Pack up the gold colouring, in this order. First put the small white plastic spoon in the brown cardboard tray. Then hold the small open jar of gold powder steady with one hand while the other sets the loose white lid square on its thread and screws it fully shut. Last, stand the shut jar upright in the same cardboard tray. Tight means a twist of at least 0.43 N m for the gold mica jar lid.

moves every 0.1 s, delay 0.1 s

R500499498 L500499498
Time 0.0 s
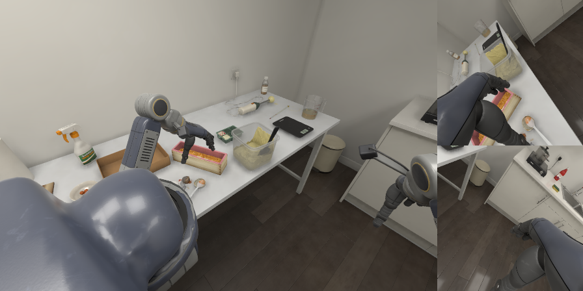C538 R602595317500600500579500562096t515488623i521606624m504606625r487607622l472604602e591592240 L481600375500600500421500438096t515512623i521394624m504394625r487393622l472396602e434606317

hold
Li501500500r500511501l500502501
Li502500500m501500500r500542494l502524507
Li502500500m502500500r502563467l506554496
Lr503551448l507561468
Lr502523457l505539455
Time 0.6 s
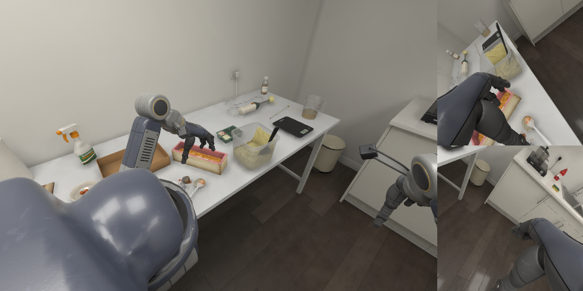C538 R602595317500600500579500562096t515488623i521606624m504606625r487607622l472604602e591592240 L481600375500600500421500438096t515512623i523395624m505394625r488437613l474423609e434606317

Ll501510465
Ll500499484
Lr500500498
Lr500499496l501500497
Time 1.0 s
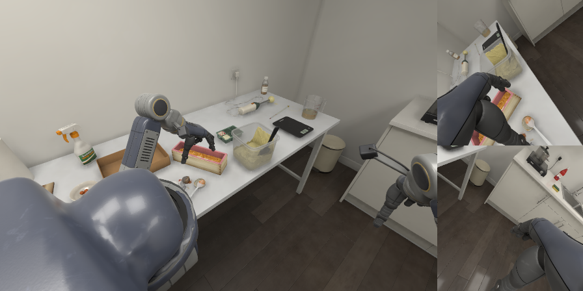C538 R602595317500600500579500562096t515488623i521606624m504606625r487607622l472604602e591592240 L481600375500600500421500438096t515512623i523394624m506394625r490460571l478461563e434606317

Ri501500500r500489501l500498501 Lr500500498
Ri502500500m501500500r500458494l502476507 Lr500500498
Ri502500500m502500500r502437467l506446496 Lr500500498
Rm502500500r503449447l507439468
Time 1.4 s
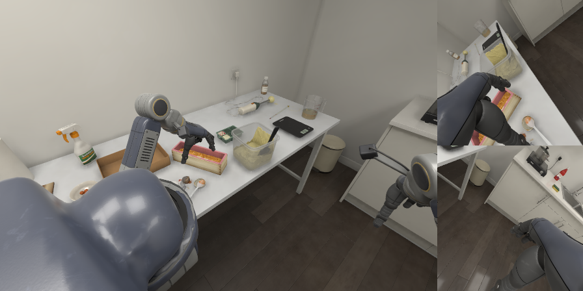C538 R602595317500600500579500562096t515488623i522605624m504606625r487590622l472598605e591592240 L481600375500600500421500438096t515512623i523394624m506394625r490460568l479461560e434606317

Rr502477457l505461455
Rl501489465
Rl500500486
Rt500501500i501498501m500499500r500501495l500501493 Lt500499500i501502501m500501500
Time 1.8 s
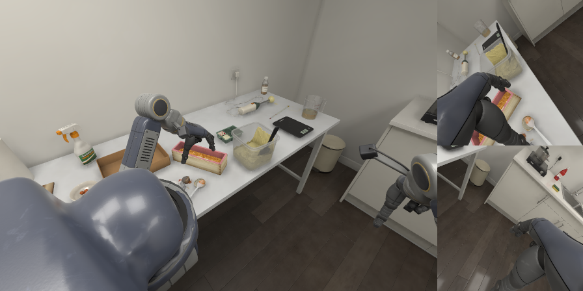C538 R602595317500600500579500562096t515488623i523606624m506606625r490539571l479538566e591592240 L481600375500600500421500438096t515512623i523394624m506394625r490460566l479461560e434606317

R500501495500501504500t500509501i500488501m500491500 L499502499500496500500t500491501i501512501m500509500
R501504490499504510500t500511501i500486501m500488500 L498508500500490500500t500488501i500514501m500512500
R503507485499506516500t500513501i500488500m500488500 L497513500500485500500t500486501i500512500m500512500
R503509481498508520500t500505500i500497499m500495500 L497516500501481500500t500489500i500510499m500512500
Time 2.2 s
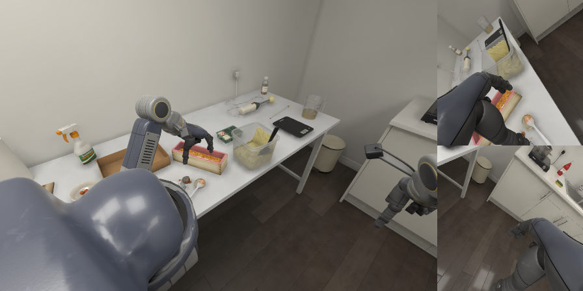C538 R602596315493600499580506559086t515495624i523594626m506598625r490540566l478539559e591592239 L481602375500600500426500433086t515505624i524406626m506402625r490460566l479461560e435608316

R503510479498509522500t500505500i500498500m500495500 L496518501501479500500t500491500i500511500m500512500
R503511478498509523500t500505500i500497500m500497500 L496518501500478500500t500489500i500512500m500512500
R503511478498508523500t500512501i500494501m500494500r500500497l501501498 L496518502500478500500t500488500i500512500m500512500
R503511479498508523500t500501500i500501500m500499500r501500500l501500500e504506489 L496518501500478500500t500489500i500510500m500512500e520518488
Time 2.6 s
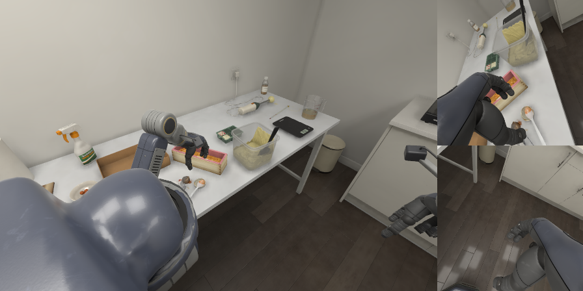C538 R602600307461592499580535548072t515504624i523589625m506591625r490540566l478539559e591596237 L479610376500600500450500413058t515491624i524419625m506417625r490460566l479461560e439615310

R503511479497509523500t500497500r500500501e511503482 L496519501500478501500t500490500i500505500m501505500
R503511478497509523500e515502476 L496519501500478501500t500498500i500503500m501505500
R502512478498508522500i500501500e514503474 L496518501501479500500t500497500
R502512478498508522500e511505474 L496518501501479500500t500497499i500503499m500503499
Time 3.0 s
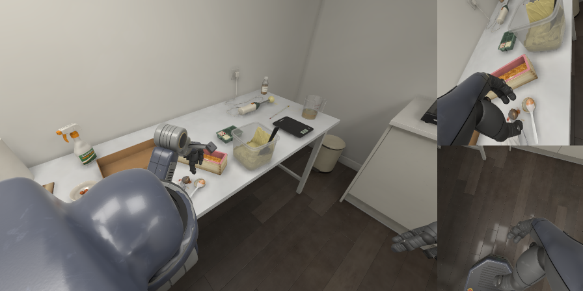C538 R602605299431573504569563536070t515505625i523590625m506590625r490540566l479539559e595598229 L477618377500600499482499402037t515479625i524428625m507427625r490460566l479461560e446622304

R502512478498509523500e508506475 L495518501500478501500t501487497i499507499m499506498r500499498l500500498
R501512478498509523500e505508475 L495519502500478501500t500497500i500502500m500502500r500499500l500500499
R501513478498508523500e503509476 L496519502500478500500t500492499i500503500m500504500r500500498l500500498
R501513478498508523500e501509477 L496518501500478500500t499506501i500496500m500497501r500500501l500500501
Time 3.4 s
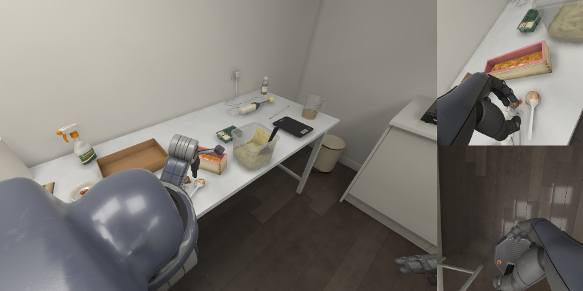C538 R602609290412545512547584526071t515504625i523590626m506590625r490540566l479539559e598601218 L475627379500600500515500401024t516471623i523434625m506432624r490459565l479461559e452626300

R500513478498509522500e499509477 L496518501500479500500i500496501
R500513478498509522500e497510477 L496519501500479500500t500506501
R500513477498508523500e496510477 L496519501500478501500
R499513478498508523500e496510478 L496518502500478501500
